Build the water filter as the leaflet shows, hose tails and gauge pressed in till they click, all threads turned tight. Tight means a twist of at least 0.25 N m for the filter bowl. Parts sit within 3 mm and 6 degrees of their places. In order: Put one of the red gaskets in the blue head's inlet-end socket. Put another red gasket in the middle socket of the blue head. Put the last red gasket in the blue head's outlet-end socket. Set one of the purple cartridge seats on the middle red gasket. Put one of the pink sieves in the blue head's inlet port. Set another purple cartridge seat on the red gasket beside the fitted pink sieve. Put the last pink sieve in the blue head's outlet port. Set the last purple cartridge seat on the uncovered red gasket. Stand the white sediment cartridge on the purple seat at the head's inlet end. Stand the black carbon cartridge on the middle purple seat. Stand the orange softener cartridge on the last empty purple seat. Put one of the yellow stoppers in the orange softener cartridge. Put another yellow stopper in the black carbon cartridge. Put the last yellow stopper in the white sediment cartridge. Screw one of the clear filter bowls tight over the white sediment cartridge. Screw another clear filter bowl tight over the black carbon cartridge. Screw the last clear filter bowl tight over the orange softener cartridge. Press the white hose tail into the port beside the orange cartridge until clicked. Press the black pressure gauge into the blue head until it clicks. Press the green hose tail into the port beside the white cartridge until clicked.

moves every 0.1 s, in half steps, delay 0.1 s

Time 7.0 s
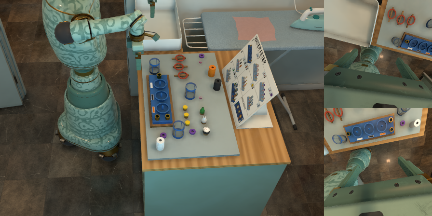C550 R478805571500600500511500401110e408753555 L492807671500600500510500401110e462757738

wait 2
L499500498498500501500
L499500498496500501500
R498498501 L499502496493500500500e501502509
R498498501 L500502493490500503500e500500510
L499502491485500503500
L499502488482498503500e502506520
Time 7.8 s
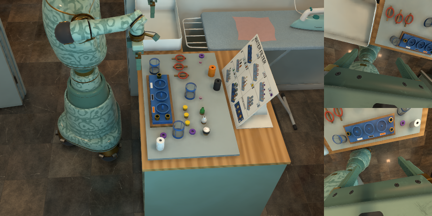C550 R478805571500600500511500401110e408753555 L492808670499600495510495401110e462757739

L500502486479498505500e501504522
L498500484475496506500e503506525
L496498481472496505500e501508533
L497494478469494508500e501510533
L498490477464490508500e501510536
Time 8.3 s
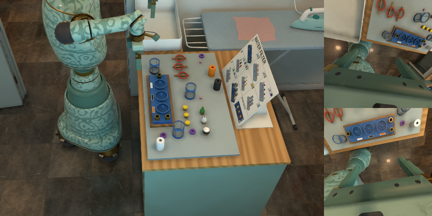C550 R478805571500600500511500401110e408753555 L491808666495597475513476404110e463759745

L500484476461488511500e502514540
L500478473458486513500e501518543
L503472473455482512500e500518544
L507464475452478515500e496518547
L513456481449472519500e496522550
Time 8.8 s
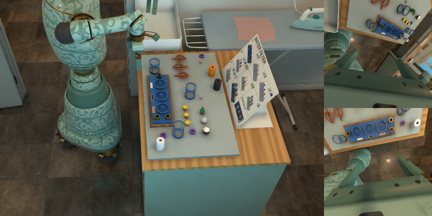C550 R478805571500600500511500401110e408753555 L492802658491578438530443424110e463764758

L521448488447468523500e492524555
L529444496446464524500e491524553
L540440508444460525500e487528558
L549438521445456526500e486530556
L561440538444450532500e481532560
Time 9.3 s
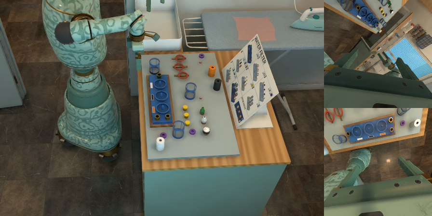C550 R478805571500600500511500401110e408753555 L500788657504539408563427472110e460770772

L571448555444446535500e479530557
L580458575445440536500
L498496504498500501500
hold
L500498503
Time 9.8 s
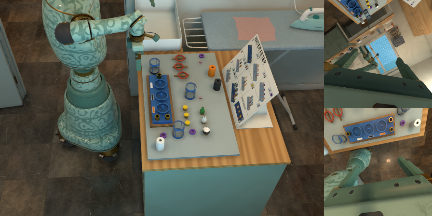C550 R478805571500600500511500401110e408753555 L505782660516523404574432496110e459772776

hold
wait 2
B501496498
B503490495
B504482492
B505476489
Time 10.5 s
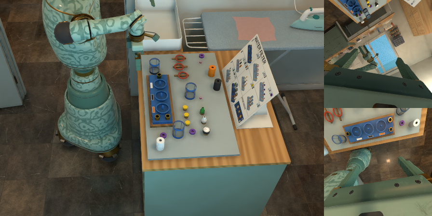C550 R478804568500600500510500400110e408753551 L506782658515522404574432496110e462772771

B507469486
B508464483
B509459481
B510454479
B512449477
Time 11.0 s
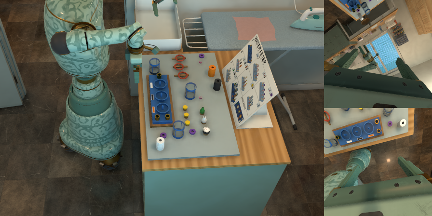C550 R478805545500600500504500400110e406753531 L511782633510523403573432492110e474772747

B512446475
B512443474
B513440473
B514438472
B514437471
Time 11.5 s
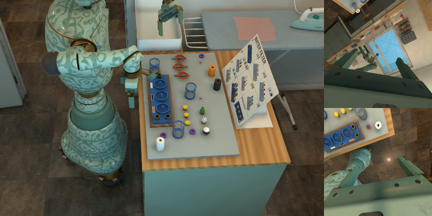C550 R474805508500600500494500400110e401753500 L515782592500523403572432485110e490772709

B513436471
B513437472
B513439472
B513441473
B513442474
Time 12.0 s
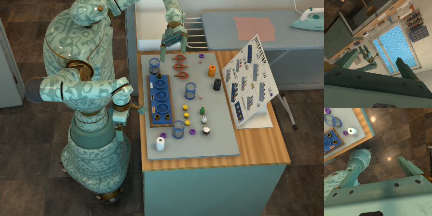C550 R466805467500600500484500401110e393753468 L516782547490523403570432477110e503772666

B512446476
B511450477
B510454479
B509460482
B508465484
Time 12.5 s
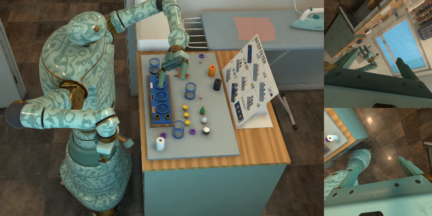C550 R456805435500600500476500403110e384753443 L513782510482523404568432471110e510772632

B507471487
B505477489
B504484492
B502490495
hold
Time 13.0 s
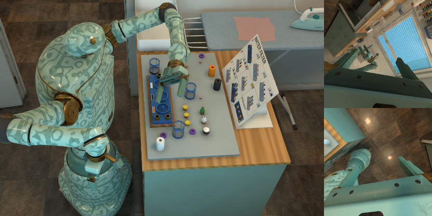C550 R451805420500600500472500404110e379753433 L510782493478523405566432468110e512772617

hold
hold
hold
hold
hold
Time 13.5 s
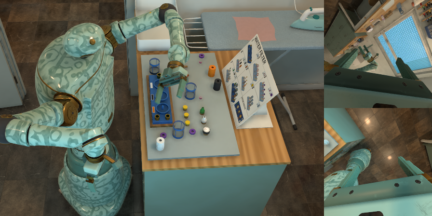C550 R451805420500600500472500404110e379753433 L510782493478523405566432468110e512772617

hold
hold
L501498502
L507496503499496508500
L516494506497488517500
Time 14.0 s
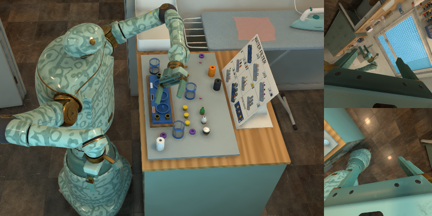C550 R451805420500600500472500404110e379753433 L510782493478523405566432468110e512772617

L529492509495482528500
L542488514493476539500
L557488521491468550500
L572490530490462559500
L587496539487456568500
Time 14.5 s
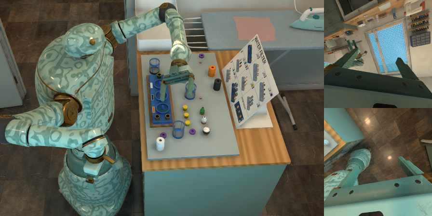C550 R451805420500600500472500404110e379753433 L519780496490514401588455485110e511774621

L599508553484450578500
L612520568482442586500
L619536585480438593500e485506548
L620558604476430598500e484514553
L615582624476424601500e482518554
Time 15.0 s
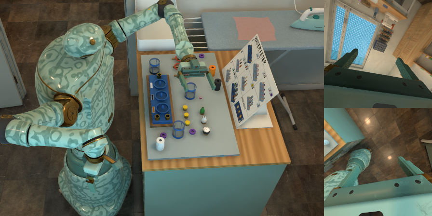C550 R450805420500600500472500404110e379753433 L550785513536508407586536537110e508776635

L602604644475420603500e478516555
L581622663471412604500e475516555
L559630681470404602500
L535630698469398598500
L511626713467390592500
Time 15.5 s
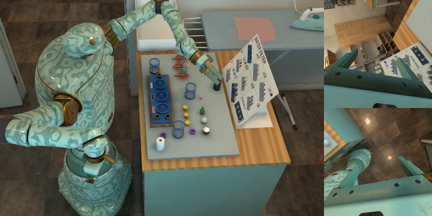C550 R451805420500600500472500404110e379753433 L573815555572545448480586547110e501782651

L489610723467382585500
L469586730465376576500
L452562723466376566500e444532559
L438546710469378556500e438538558
L428532688473388548500e439532548
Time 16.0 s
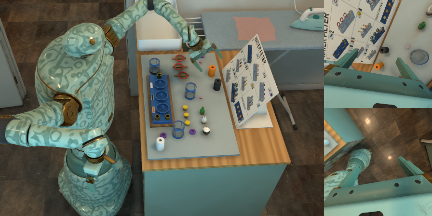C550 R451805420500600500472500404110e379753433 L567839613552585498422547458110e486790667

L421520666476398542500e439532546
L418514641477408536500
L419512621480420531500
L424508600484432529500
L430506581486442525500
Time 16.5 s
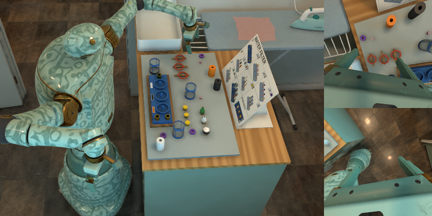C550 R450805420500600500472500404110e379753433 L547844652516599506474510404110e471799677

L443506562489454520500
L456504546493466515500
L469502532495478511500
L483500517496488505500
hold
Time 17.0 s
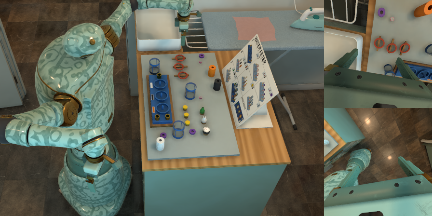C550 R451805420500600500472500404110e379753433 L535846665500600500506500400110e464802680

hold
hold
L500500500
L499504498500500500460
L500520497500500500460
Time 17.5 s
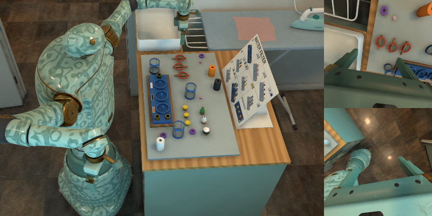C550 R451805420500600500472500404110e379753433 L534846665500600500507500400110e464802680

L502542496502500499460
L504570495502500499460
L504592492500502500460
L503600490500502500478
L504596492
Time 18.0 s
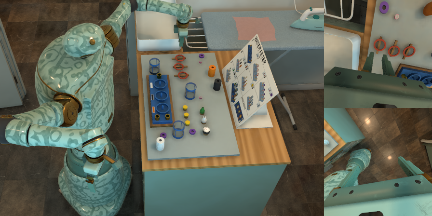C550 R450805420500600500472500404110e379753433 L535863663499600500506500400013e465803679

L503576493
L502554496
L502534499
L500520500
L500510500
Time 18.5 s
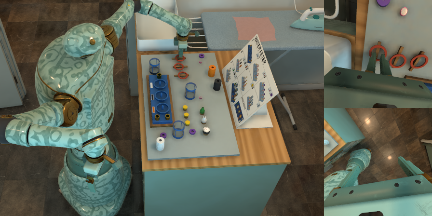C550 R451805420500600500472500404110e379753433 L536879662500600500506500400013e469803678

hold
hold
L499500498
hold
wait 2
L498510501
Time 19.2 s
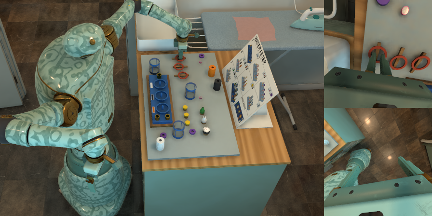C550 R451805420500600500472500404110e379753433 L536880662500600500506500400013e469803678

L497518502
L497516502
L500510500
hold
L499502498502500499510
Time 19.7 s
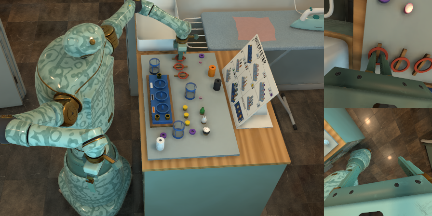C550 R450805420500600500472500404110e379753433 L536883662500600500506500400013e470803678

hold
hold
hold
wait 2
L499482498
L495464493
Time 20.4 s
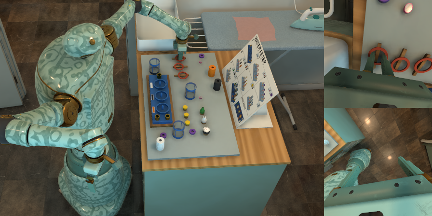C550 R451805420500600500472500404110e379753433 L536882662500600501506501400020e469803678

L488458476
L479462453
L465470427498500501500
L453476403
L446478389
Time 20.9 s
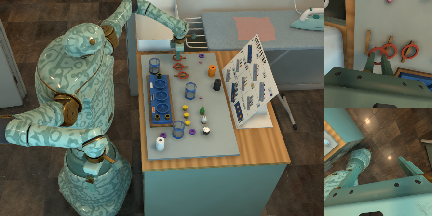C550 R451805420500600500472500404110e379753433 L529873647500600501506501400020e465803679

L442476384
L443476381
L444476383
L446478389
L450480395497500500500e558480474
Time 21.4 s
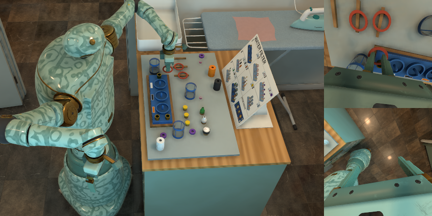C550 R451805420500600500472500404110e379753433 L514867618501600501506501400020e473801676

L460490416e555478474
L468500437e546480475
L481520462
L492536481
L495536493
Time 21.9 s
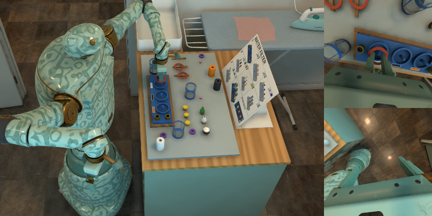C550 R451805420500600500472500404110e379753433 L506869603501600500506500400020e484798670

L499524498498500501500
L500512500
L500506500
hold
hold
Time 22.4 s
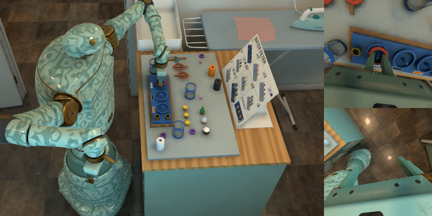C550 R451805420500600500472500404110e379753433 L506873603500600500506500400020e484799669

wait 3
L498502501
L497506502
L498510504
L498510501
L500510500
L500510500
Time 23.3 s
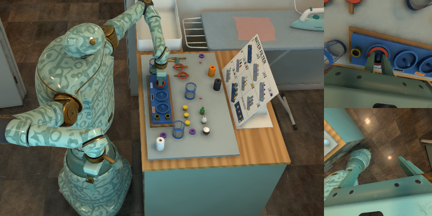C550 R451805420500600500472500404110e379753433 L506875603500600500506500400020e484800669

L498512501
L498512501
hold
hold
L500500500
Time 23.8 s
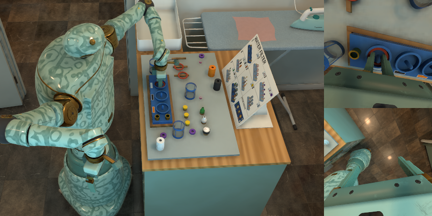C550 R451805420500600500472500404110e379753433 L506878603500600500506500400020e485801669

hold
L500500500500500500494
hold
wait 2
L500476500
L500450500
